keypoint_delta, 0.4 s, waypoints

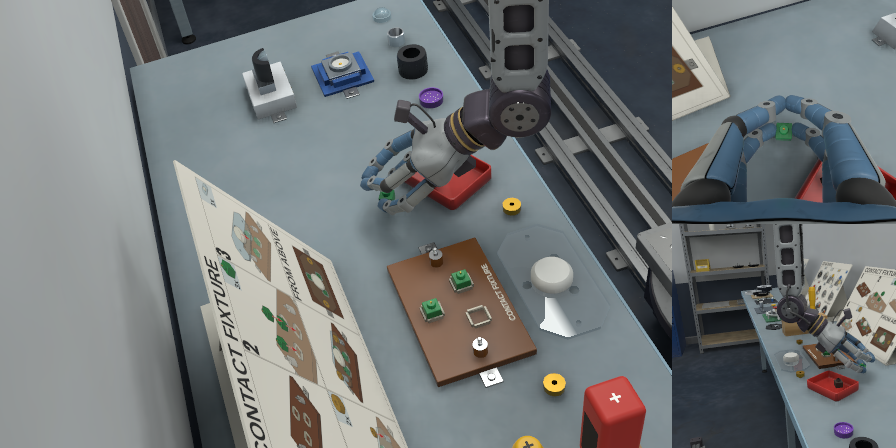R -76 870 880, -77 62 11, 15 0 99, 0, tips 18 -4 147, 18 8 146, -18 16 147, -18 -17 147. Base. Camera 924, -12 72 68, 99 16 0

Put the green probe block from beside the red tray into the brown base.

R534471442501501474495501475t500504498i500495498m500494498r500506498 B500500500
